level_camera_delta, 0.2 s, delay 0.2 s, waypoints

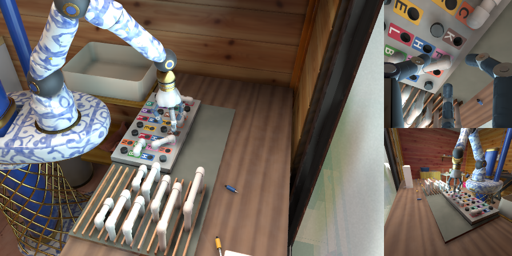R -74 798 961, 4 100 -3, 97 -4 -25, 60, tips 0 -38 146, 33 19 147, -33 19 147. Base. Camera 920, 0 65 76, 100 -1 0

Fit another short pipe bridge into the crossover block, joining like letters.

R458499406500500500499t500501500i499499500m500500500 B500500500
